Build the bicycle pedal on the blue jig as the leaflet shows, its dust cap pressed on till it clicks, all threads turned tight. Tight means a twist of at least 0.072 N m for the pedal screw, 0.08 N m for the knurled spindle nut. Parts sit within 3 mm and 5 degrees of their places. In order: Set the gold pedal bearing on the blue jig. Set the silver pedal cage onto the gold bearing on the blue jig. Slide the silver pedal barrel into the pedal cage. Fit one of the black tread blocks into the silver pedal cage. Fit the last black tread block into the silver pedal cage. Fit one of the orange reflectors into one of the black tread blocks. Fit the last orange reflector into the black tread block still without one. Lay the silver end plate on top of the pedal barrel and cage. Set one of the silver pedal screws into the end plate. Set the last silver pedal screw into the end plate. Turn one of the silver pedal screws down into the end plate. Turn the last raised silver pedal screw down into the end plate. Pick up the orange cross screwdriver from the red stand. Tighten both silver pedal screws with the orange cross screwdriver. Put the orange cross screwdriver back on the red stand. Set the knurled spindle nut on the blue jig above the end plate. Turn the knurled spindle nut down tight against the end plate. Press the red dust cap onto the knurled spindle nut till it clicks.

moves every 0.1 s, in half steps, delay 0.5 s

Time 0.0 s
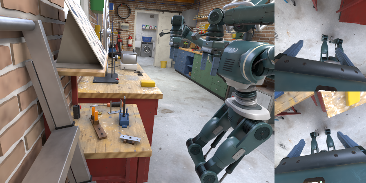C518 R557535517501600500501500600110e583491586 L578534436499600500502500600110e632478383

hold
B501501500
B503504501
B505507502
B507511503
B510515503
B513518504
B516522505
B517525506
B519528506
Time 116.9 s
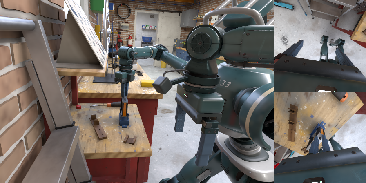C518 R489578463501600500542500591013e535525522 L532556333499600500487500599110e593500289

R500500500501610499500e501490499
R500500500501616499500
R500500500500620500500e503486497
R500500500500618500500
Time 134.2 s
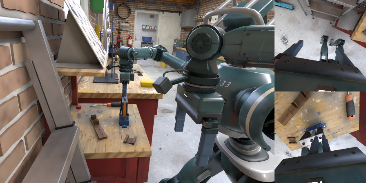C518 R489578463500600500488500599013e534527522 L532556333499600500487500599110e593500289

R500500500500620500500
R500500500500612500500
R500500500500572500500
R500500500500528500500
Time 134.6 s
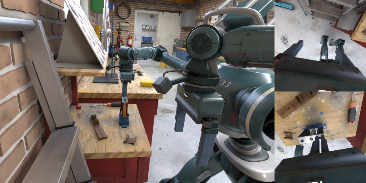C518 R489578463501600500491500600008e534527522 L532556333499600500487500599110e593500289

hold
hold
R500500500500500500514
hold
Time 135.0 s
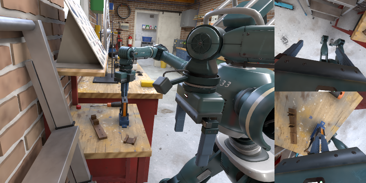C518 R489578463501600500567500574008e535525522 L532556333499600500487500599110e593500289

hold
hold
hold
hold
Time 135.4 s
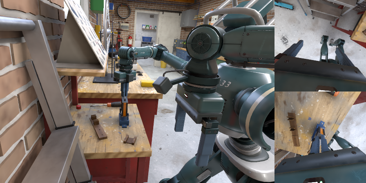C518 R489578463501600500571499571008e535525522 L532556333499600500487500599110e593500289

R500500500500450500491e500498500
R500500500500400500500
R500500500500382500500
R500500500500382500500e500508503
R500500500500380500500
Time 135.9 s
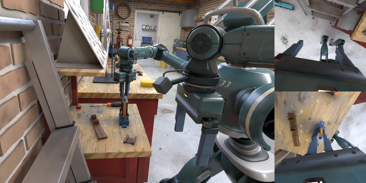C518 R489578463501600500571499571022e535525522 L532556333499600500487500599110e593500289

R500500500500396500488
R500500500500478500500e500500500
R500500500500568500500
R500500500500610500500
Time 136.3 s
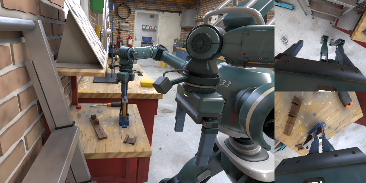C518 R489578462500600500521500598013e534526522 L532556333499600500487500599110e593500289

R500500500500620500500e501488496
R500500500500620500500
R500500500500612500500
R500500500499572499500
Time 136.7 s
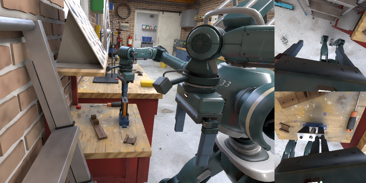C518 R489578463501600500463501593008e534527522 L532556333499600500487500599110e593500289

hold
R500500500500504500500
hold
R500500500500500500513
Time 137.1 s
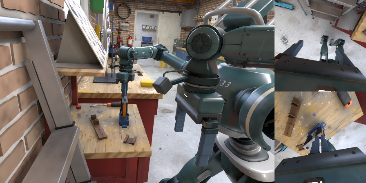C518 R489578463500600500544500590008e535525522 L532556333499600500487500599110e593500289

hold
hold
hold
hold
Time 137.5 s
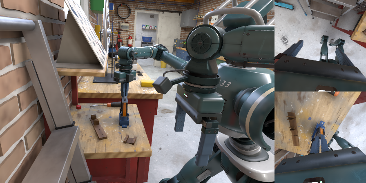C518 R489578463501600500570500571008e535525522 L532556333499600500487500599110e593500289

hold
R499490499500494500500
R500480494500484500500e500484494
R503472486500460500500
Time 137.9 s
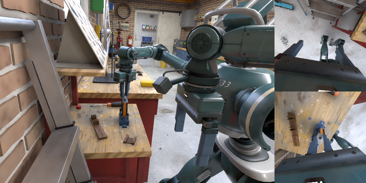C518 R489578463501600500570500571021e535525522 L532556333499600500487500599110e593500289

R503470477500436500500
R503474469500422500500
R505480465501418501500
R505492465501416501500e482496481
R505504465500414500500e482498481
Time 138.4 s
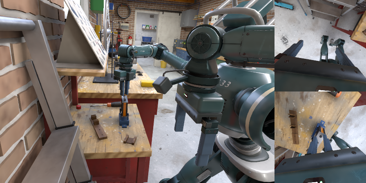C518 R489576462501600500563500577021e535524521 L532556333499600500487500599110e593500289

R505516465500418500500e482502481
R505524468500422500500e482508484
R503524477500440500500
R502518487500460500500
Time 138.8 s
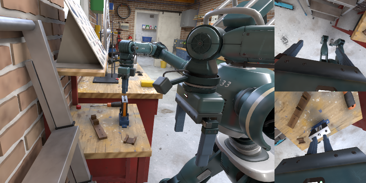C518 R490570455500600500511500599021e532522518 L532556333499600500487500599110e593500289

R501510496500480500500
hold
hold
R499504501500500500492
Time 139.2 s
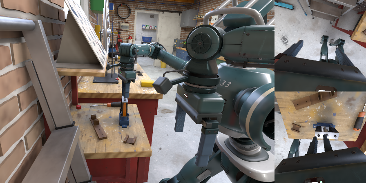C518 R491574448500600500453500588021e528522514 L532556333499600500487500599110e593500289

R499508501
R499512501499502499500
R500510500
R500506500
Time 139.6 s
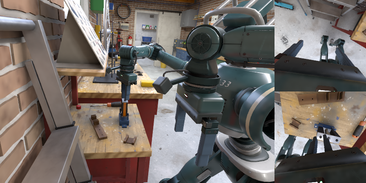C518 R491576447500600500442500582021e526524513 L532556333499600500487500599110e593500289

hold
hold
hold
R500500500500548500488
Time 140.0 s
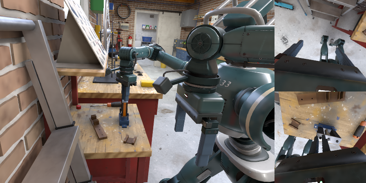C518 R491578447501600500443501582013e526524513 L532556333499600500487500599110e593500289

R500500500500596500500e503486497
R500500500500618500500
R500498500500620500500
R500498500500618500500e504484496
R500498500501620499500
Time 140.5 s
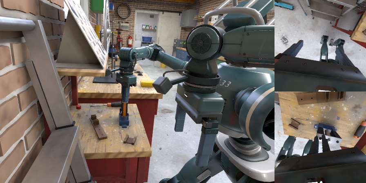C518 R491578447501600500443501582013e526525513 L532556333499600500487500599110e593500289

R500498500501620499500
R500498500500620500500e506484497
R500498500500618500500
R500498500500618500500
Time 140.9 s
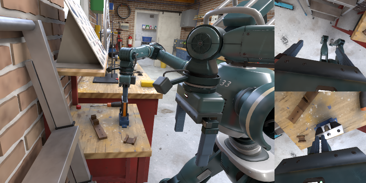C518 R491578447501600500517500598008e527523513 L532556333499600500487500599110e593500289

R500498500500618500500e506482497
R500500500500604500510
R500500500501520501505
R500500500501432501500
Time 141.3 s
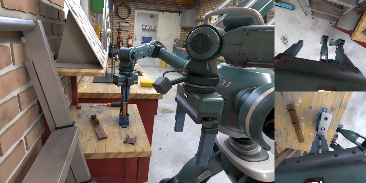C518 R491578447501600500587499549008e528519512 L532556333499600500487500599110e593500289

R500500500500390500500e497512503
R500500500500382500500
R500500500500382500500
R500500500500382500500e496514504
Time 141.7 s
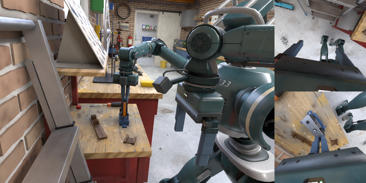C518 R491578447501600500595499468011e529516511 L532556333499600500487500599110e593500289

R500500500500382500500
R500500500500378500500
R500502500500380500500e497512503
R500500500500380500500
